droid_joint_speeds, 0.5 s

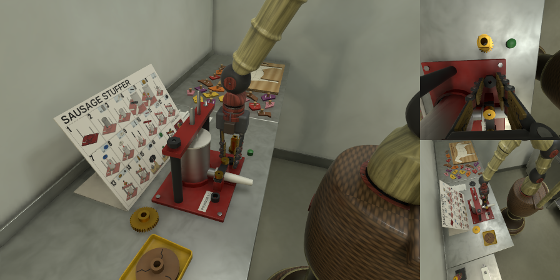R joints -7 7 43 103 0 27 -100, 477 52 35, -1 0 -100, -96 -28 1, 30. Torso joints 261. Camera 185 618 560, 45 -68 -58, -83 -56 2

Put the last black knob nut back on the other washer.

[0.00, -0.16, -0.10, 0.07, 0.00, 0.18, -0.23, 0.83, 0.000]
